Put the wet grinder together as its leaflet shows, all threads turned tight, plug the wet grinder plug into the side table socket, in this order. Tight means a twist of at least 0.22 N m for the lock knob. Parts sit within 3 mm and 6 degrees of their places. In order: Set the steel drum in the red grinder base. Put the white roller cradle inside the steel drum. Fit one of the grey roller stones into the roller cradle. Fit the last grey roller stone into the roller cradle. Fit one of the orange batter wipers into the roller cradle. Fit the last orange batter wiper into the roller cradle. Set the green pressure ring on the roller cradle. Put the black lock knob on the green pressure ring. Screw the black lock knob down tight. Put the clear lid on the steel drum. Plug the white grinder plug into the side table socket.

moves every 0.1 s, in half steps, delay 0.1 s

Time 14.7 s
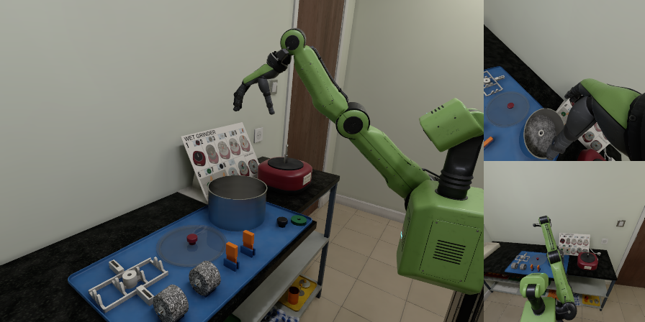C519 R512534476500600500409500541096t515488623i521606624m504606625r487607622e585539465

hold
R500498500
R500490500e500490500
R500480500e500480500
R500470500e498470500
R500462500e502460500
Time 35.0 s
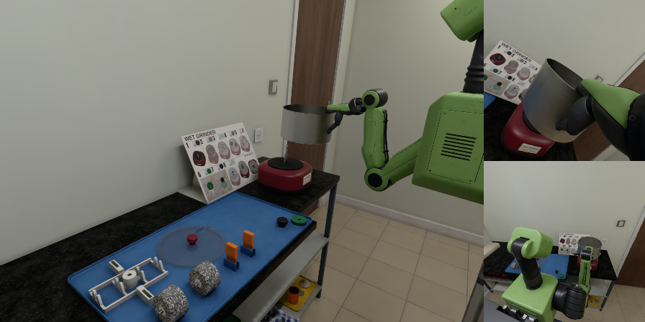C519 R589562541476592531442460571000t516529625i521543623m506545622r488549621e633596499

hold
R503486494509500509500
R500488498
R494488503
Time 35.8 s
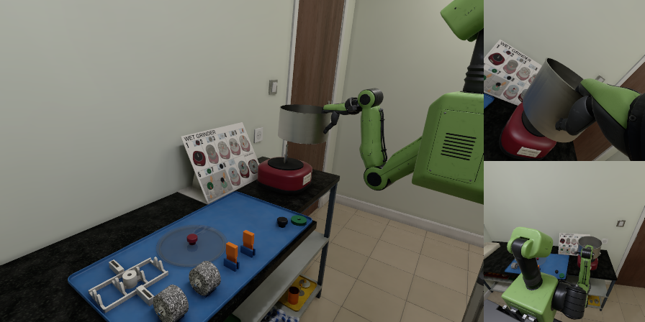C519 R586562545476592530442461571000t516529625i521543623m506545622r488549621e632595500

R459484543511500509500
R459482547511500509500
R467490540
R477502527511502511500
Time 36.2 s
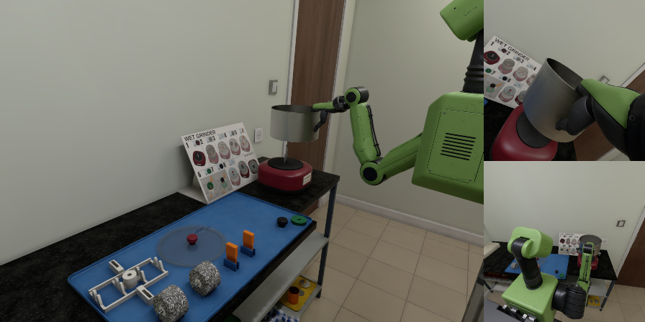C519 R577563554478593529441464572000t516529625i521543623m506545622r488549621e629591503

R490508513
R500508502
R503500496
R503496494
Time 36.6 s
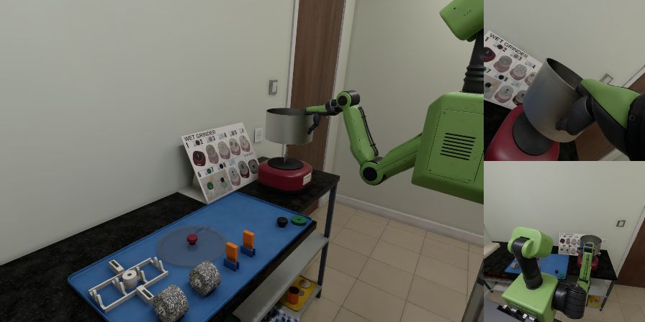C519 R574568559478593528441464572000t516529625i521543623m506545622r488549621e630592502

R503490494
hold
hold
hold
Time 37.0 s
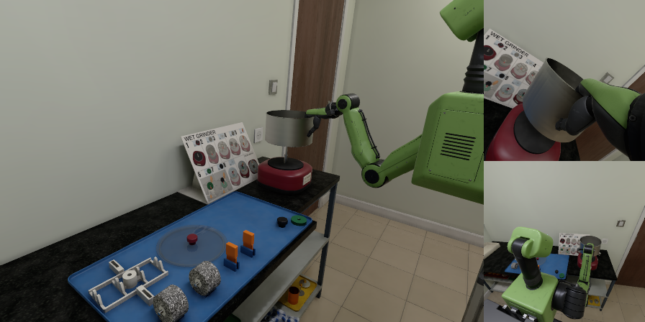C519 R574570559477593528441464572000t516529625i521543623m506545622r488549621e631594501

hold
R503480496511500509500
R503478494
R505474491
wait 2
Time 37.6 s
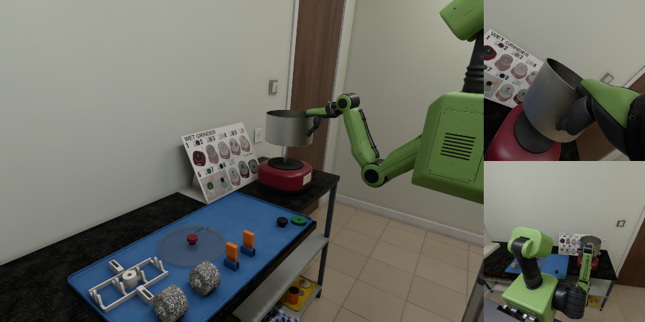C519 R574570559478593528441464572000t516529625i521543623m506545622r488549621e630593501

hold
hold
R501482496
R500486498511500511500
R498488498
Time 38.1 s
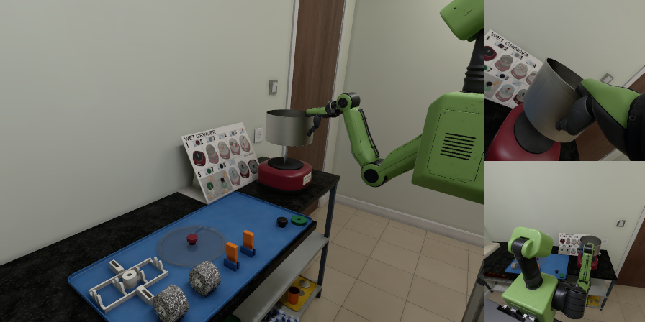C519 R574569559478593528441464572000t516529625i521543623m506545622r488549621e630593501

R498492498
R501492496
R503494496513500510500
R503492496
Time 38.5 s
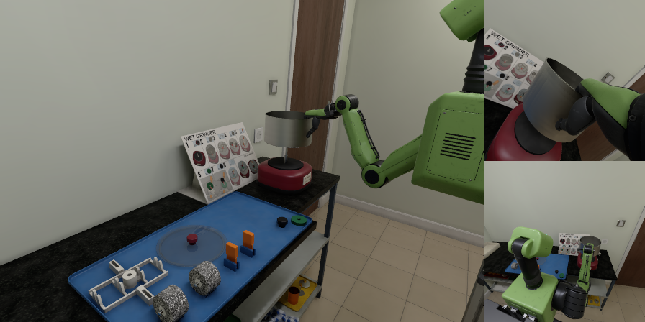C519 R573571559477593528441464572000t516529625i521543623m506545622r488549621e631594500

R503492496
R503494494
R503494494
R503492496
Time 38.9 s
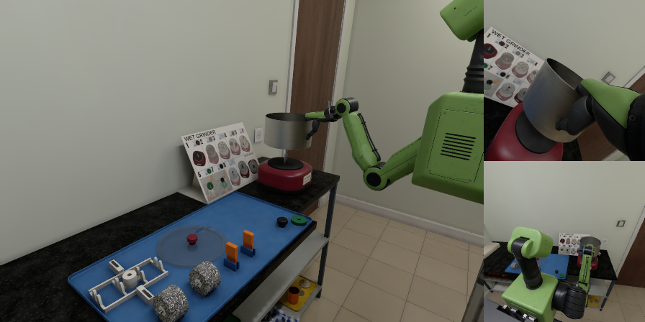C519 R573574559477593529441463572000t516529625i521543623m506545622r488549621e632596499

R503492496
R505494495
R505496493
R503494494
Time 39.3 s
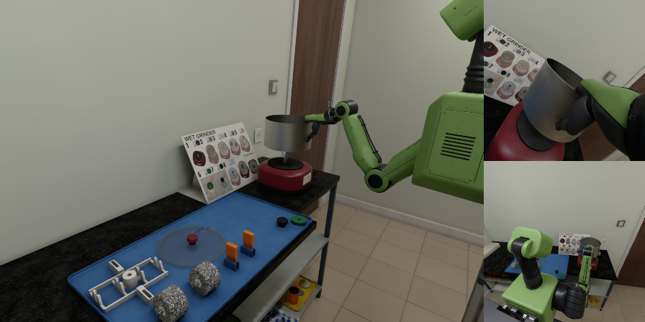C519 R573576559477593529441463572000t516529625i521543623m506545622r488549621e633597498

R503492496
R503492496
R503494496
R503494494
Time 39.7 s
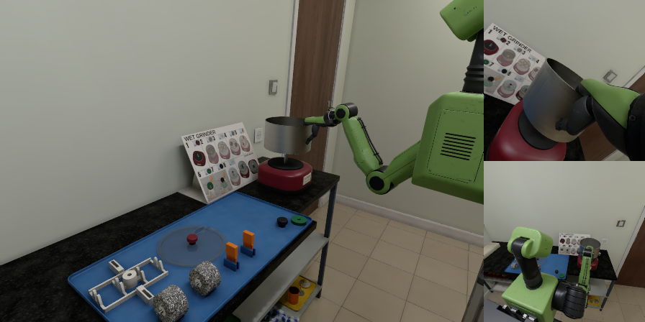C519 R573579559477593529441463572000t516529625i521543623m506545622r488549621e634598497

R503492496
R503492494
R503492496
R503494496
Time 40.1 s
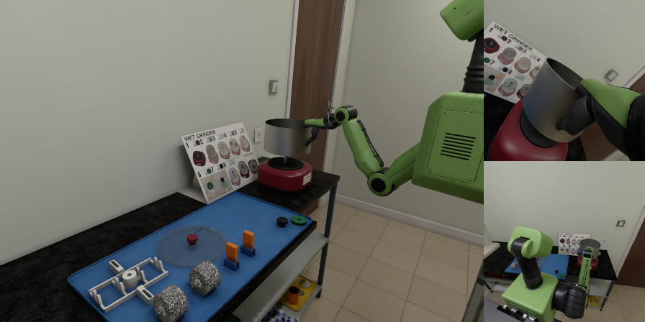C519 R573581559477593529441463572000t516529625i521543623m506545622r488549621e635600496

R503494496
R503494496
R503492496
R503492496
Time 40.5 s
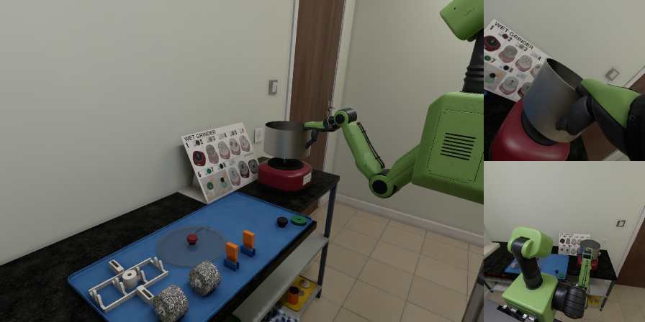C519 R573584559477593529441463572000t516529625i521543623m506545622r488549621e636601495

R503494494
R503494494
R503494496
R503492496
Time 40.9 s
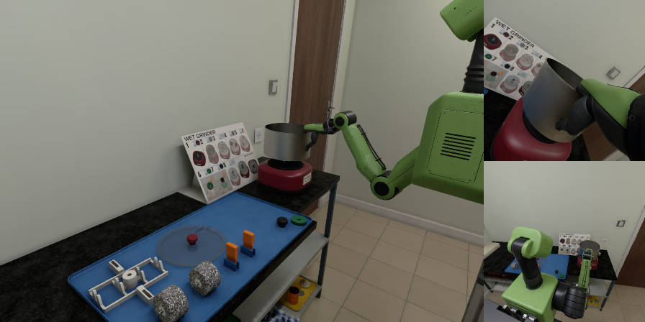C519 R573586559477593529441463572000t516529625i521543623m506545622r488549621e637602493

R503492496
R503492496
R503494496
R503494496511500509500
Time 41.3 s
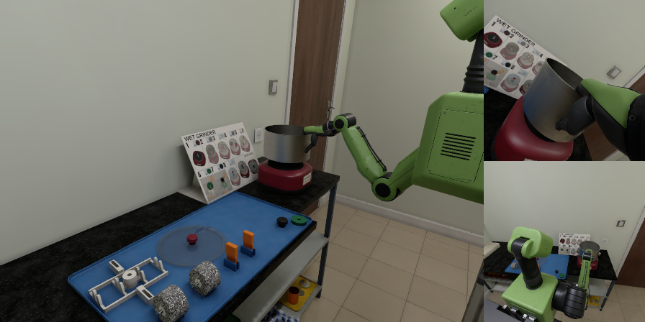C519 R573589559477593529441463572000t516529625i521543623m506545622r488549621e638603492

R503494496
R503492496
R503492496
R503492496
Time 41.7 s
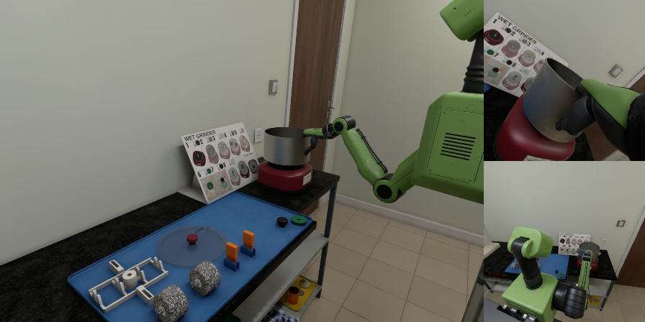C519 R573591559477593528441464572000t516529625i521543623m506545622r488549621e639604491

R505492495
R505494495
R503494496
R503494496
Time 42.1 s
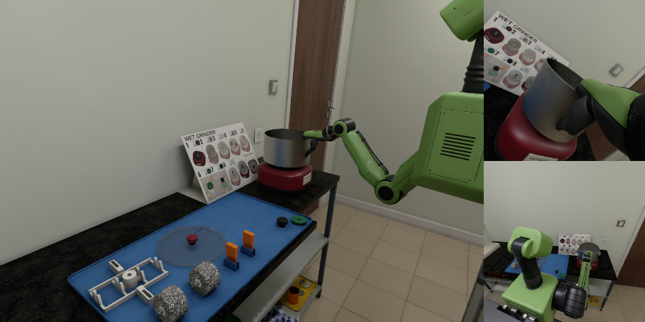C519 R573594559477593528441463572000t516529625i521543623m506545622r488549621e640605490

R503492496
R503492496
R503492496
R503494496
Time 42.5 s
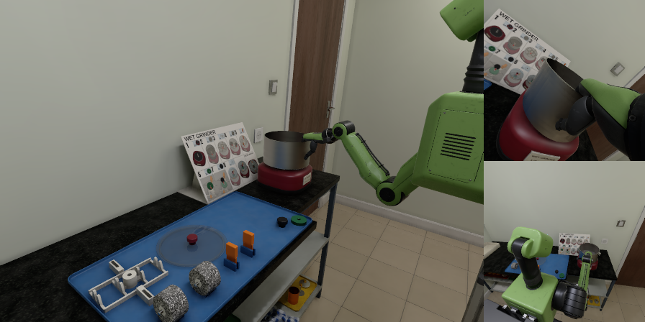C519 R573596559477593528441463572000t516529625i521543623m506545622r488549621e641606489

R503494496
R503490496
R503490496
R503486496
hold
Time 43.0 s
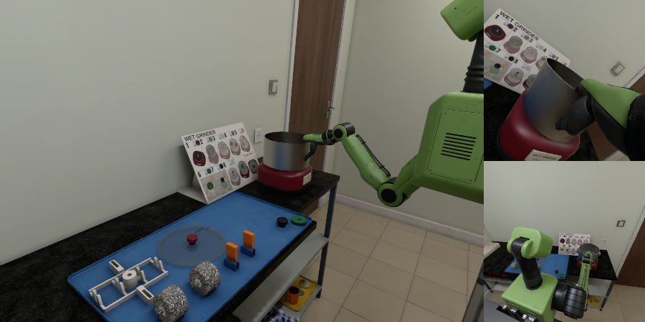C519 R573597559476593529441463572000t516529625i521543623m506545622r488549621e642606488

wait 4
R503486494
hold
hold
hold
R501496496500500500500t505547477i497481489
Rt501521494i499492496m499498499r500498499
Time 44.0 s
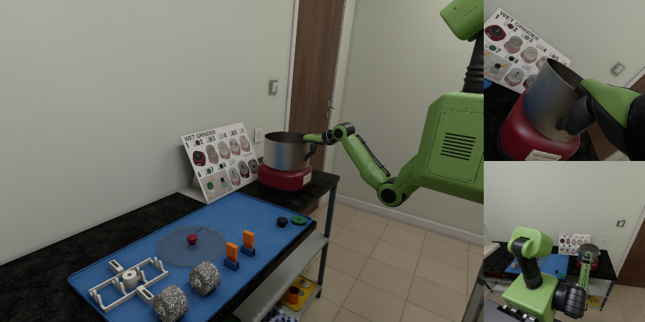C519 R573597559476593529441463572000t516530625i521543623m506545622r488549621e642606488

Rt500499500i500500499m500501500r500501500
Rt500497500i501501500m500501500r500502500
Rt500497500i502502500m501503500r500503500
Rt500497499i501503500m501504500r500504500
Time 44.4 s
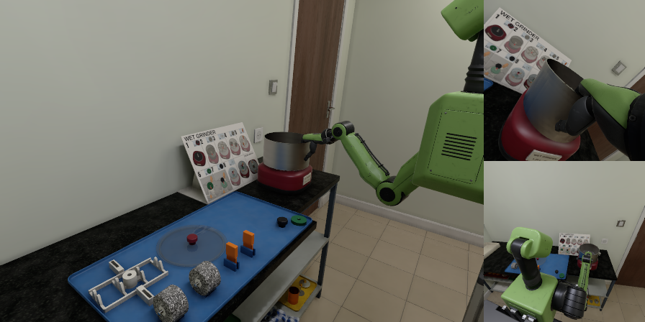C519 R573596559477593528441464572004t516527626i520545623m506547622r488550622e641605489

Rt500494499i501515501m501513502r500509499
Rt500490499i501527501m500519502r500520500
Ri500529500m499517502r500516500
Rt500497500i499516501m498515502r500512500
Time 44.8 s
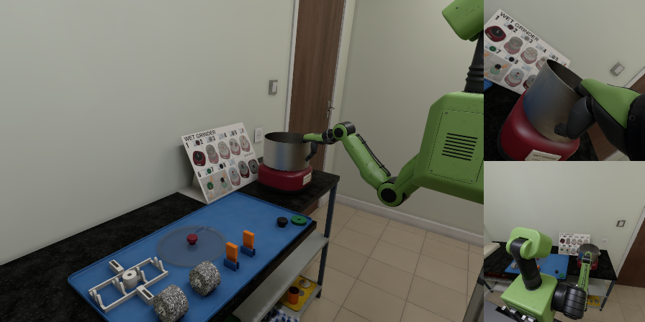C519 R573597559476593529441463572024t515521624i522560624m507559624r488561621e642606489

Ri499504501m498509501r500507500
hold
Rm499502500
R500492500
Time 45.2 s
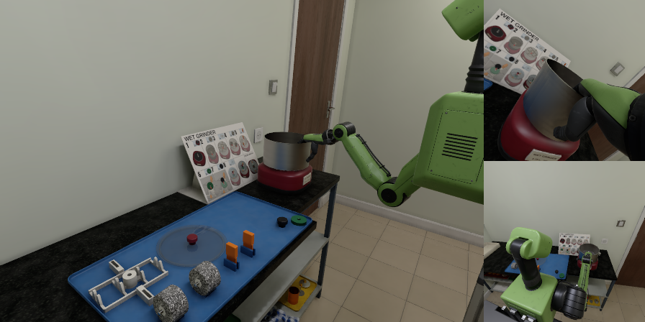C519 R573597559476593529441463572042t515518624i521575625m505574625r488574621e642606488

R500482502
R500476502502500500500
R500474500
R500450500
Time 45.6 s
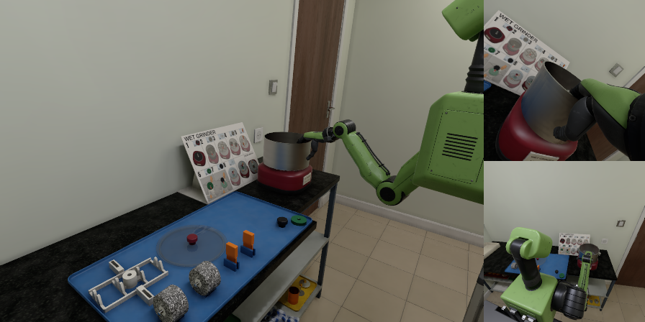C519 R573594559477593529441463571042t516518624i521575625m504575625r488575621e641605490

R500422500500502500500
R502406500
R508406501500504502500
R533422504500510504500
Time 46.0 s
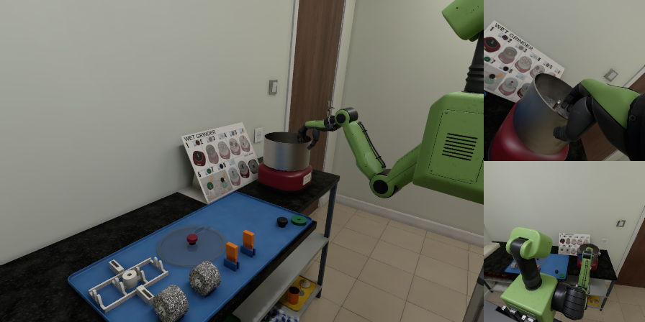C519 R574580559476593530441462572042t516518624i521575625m504575625r488575621e635600496

R565448506501518506500
R586476510501524506500
R592498513500528504500
R592510515498528502500
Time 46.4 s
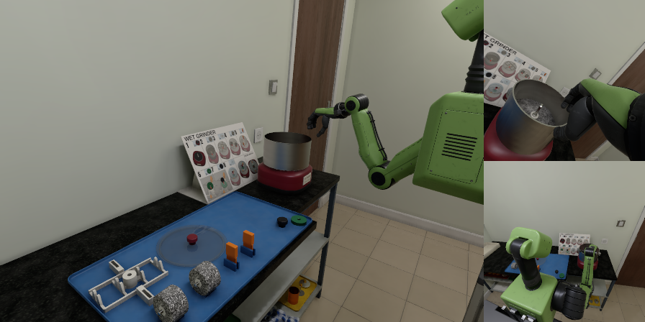C519 R585568560477591533452460578042t516518624i521575625m504575625r488575621e640596504

R588510513498528500500
R562506509498518498500
R527502503500508498500
hold
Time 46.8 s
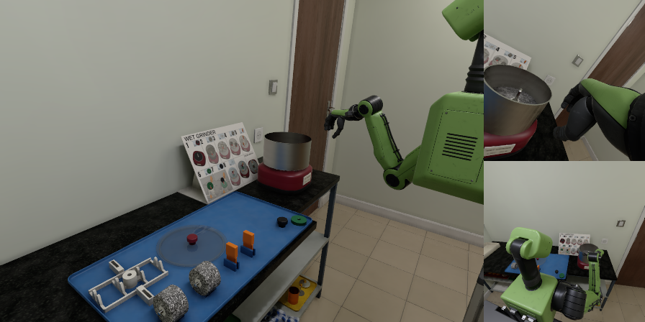C519 R602570563482592536467460585042t516518624i521575625m504575625r488575621e655597508

hold
hold
hold
hold
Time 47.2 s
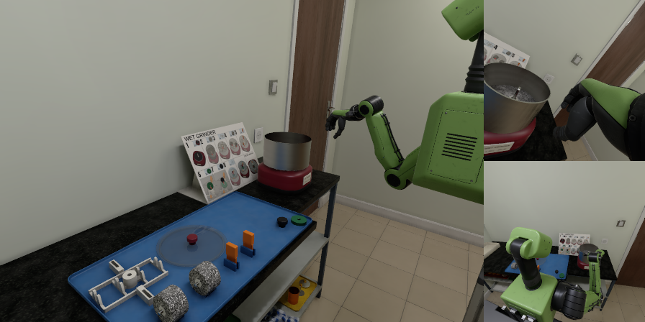C519 R603570563483592536467460586042t516518624i521575625m504575625r488575621e656597508

R498504502
R499506504
hold
R500502500
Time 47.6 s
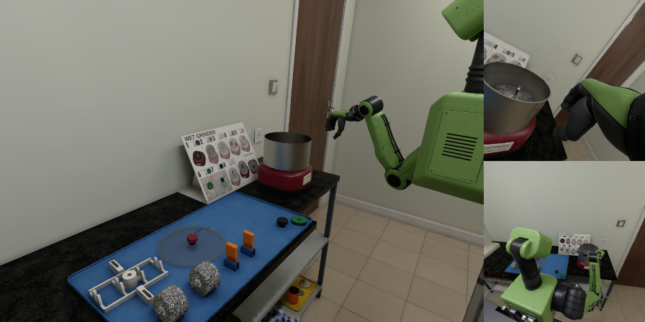C519 R603571563483592536467460586042t516518624i521575625m504575625r488575621e656598508

hold
hold
hold
Rt499497500i501505501m500502500r499499500
Rt499488501i501515502m500510501r500488495
